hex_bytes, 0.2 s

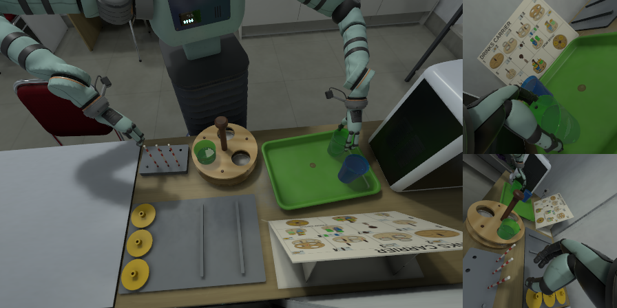R -309 524 386, 0 100 0, 86 0 -51, 28, tips 13 20 104, 20 60 105, 6 60 105. L 370 658 464, 0 100 0, -9 0 100, 70, tips 13 3 105, 18 -83 106, 3 -76 105. Base. Camera 756, -4 85 53, 100 4 0

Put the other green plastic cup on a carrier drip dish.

800806801800800800A738008008008008008008008008008607FC70F7FD80282F526800800800800800800800800800800800800
